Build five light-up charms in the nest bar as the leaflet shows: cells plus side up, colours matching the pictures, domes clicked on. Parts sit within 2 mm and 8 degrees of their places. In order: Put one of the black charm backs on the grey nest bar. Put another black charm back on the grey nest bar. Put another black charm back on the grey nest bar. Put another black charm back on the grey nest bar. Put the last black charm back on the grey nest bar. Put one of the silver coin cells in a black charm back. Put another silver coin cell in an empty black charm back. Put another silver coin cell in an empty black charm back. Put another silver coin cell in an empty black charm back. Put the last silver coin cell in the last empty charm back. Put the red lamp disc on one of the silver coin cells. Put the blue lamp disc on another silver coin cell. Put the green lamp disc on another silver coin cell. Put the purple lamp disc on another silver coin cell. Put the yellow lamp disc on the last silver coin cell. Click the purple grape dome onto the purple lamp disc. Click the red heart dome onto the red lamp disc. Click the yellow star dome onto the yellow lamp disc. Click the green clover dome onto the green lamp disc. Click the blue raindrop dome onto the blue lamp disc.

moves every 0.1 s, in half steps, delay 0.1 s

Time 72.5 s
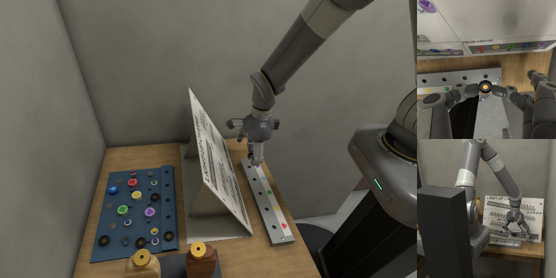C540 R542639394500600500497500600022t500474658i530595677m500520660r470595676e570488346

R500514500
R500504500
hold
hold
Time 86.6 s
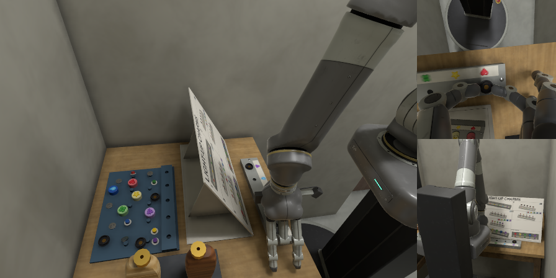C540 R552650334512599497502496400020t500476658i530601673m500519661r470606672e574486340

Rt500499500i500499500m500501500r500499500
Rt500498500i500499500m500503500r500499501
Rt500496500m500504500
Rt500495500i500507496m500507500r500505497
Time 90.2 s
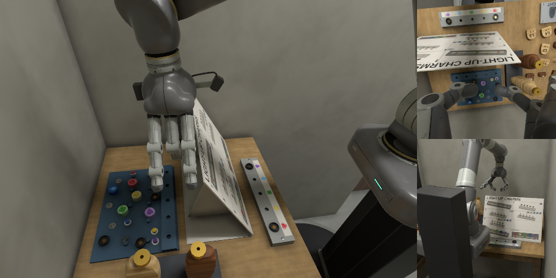C540 R483584345512599496501496400032t500471658i530625657m500527661r470625657e572486346

R404552487500496508500
R412562485501494512500
R418570479500492516500
R424574476500490516500
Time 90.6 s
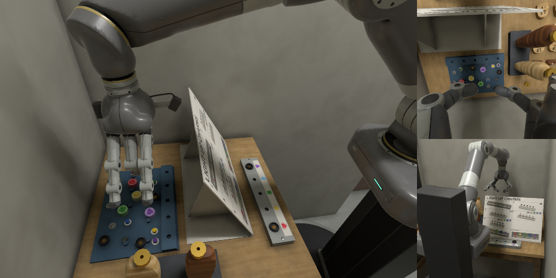C540 R463595342507600497505497400032t500471658i530625657m500527661r470625657e555503344

R430578474501490518500
R434584473499490519500
R441586469499490519500
R444588467499492519500
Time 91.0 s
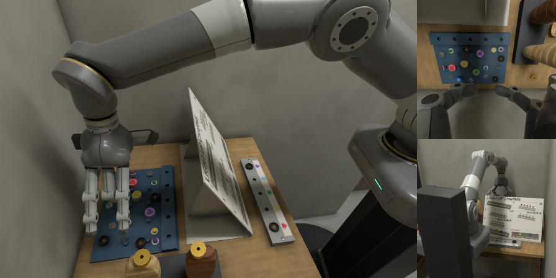C540 R447613337496600498513498401032t500471658i530625657m500527661r470625657e546516342

R449590461499492519500
R457588459498492517500
R467580461498492515500
R475570465499494513500
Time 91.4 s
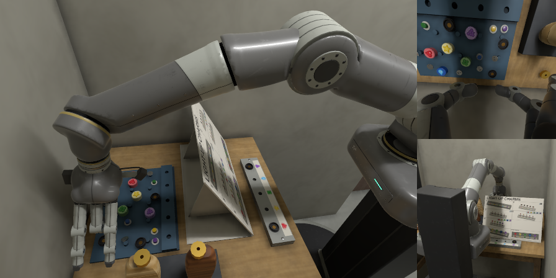C540 R436633327484599497520500402032t500471658i530625657m500527661r470625657e540532339

R485554473498496509500
R493542481498496507500e497518486
R498534490e501512487
R501530496e497512497
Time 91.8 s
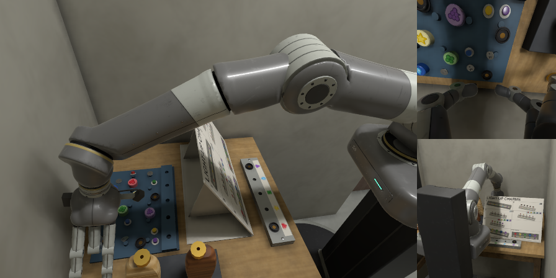C540 R434642323480598495522500402032t500471658i530625657m500527661r470625657e538537337

Re498506500
R500504502
R500500500
hold
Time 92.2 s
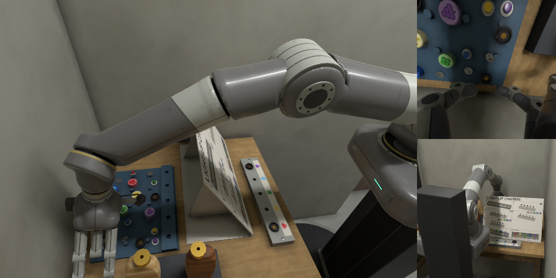C540 R434645323480598495522500402032t500471658i530625657m500527661r470625657e538539336

R500502500
R500508502
R500514502
R500520500
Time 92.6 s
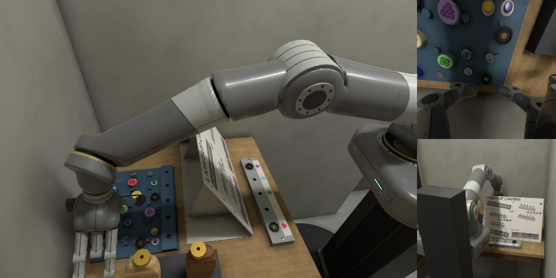C540 R434646323480598495522500403032t500471658i530625657m500527661r470625657e538539336

R498522500
R499522502
R500520502
R500516500
